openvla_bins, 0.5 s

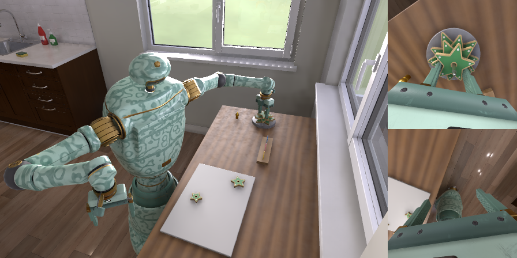R -266 294 868, 3 83 56, -96 18 -22, 110. L 445 -96 1665, 4 83 56, 51 46 -72, 51. Base. Camera 943, -4 -83 -56

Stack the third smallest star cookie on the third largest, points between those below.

128 128 128 128 128 128 255 128 129 128 128 128 128 146 128 128 128
